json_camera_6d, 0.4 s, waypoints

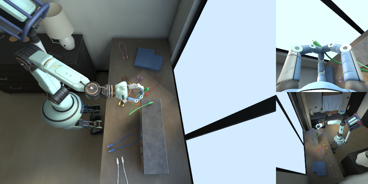R 29 -6 699, 97 -1 25, -22 45 86, 1, tips 0 -8 129, 8 2 133, -9 2 133. Base. Camera 1208, 5 -45 -89
{"arm": {"position": [0.029, -0.006, 0.699], "rotation": [0.122, 0.892, -0.436, -0.223, 0.453, 0.863], "gripper": 0.001, "thumb": [0.000, -0.008, 0.129], "index": [0.008, 0.002, 0.133], "middle": [-0.009, 0.002, 0.133]}, "base": [0.000, 0.000, 0.000]}

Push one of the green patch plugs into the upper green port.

{"arm": {"position": [-0.007, 0.074, 0.817], "rotation": [0.128, 0.943, -0.309, -0.446, 0.333, 0.831], "gripper": 0.000, "thumb": [0.000, -0.003, 0.126], "index": [-0.006, -0.004, 0.122], "middle": [0.006, -0.004, 0.122]}, "base": [0.000, 0.000, 0.000]}
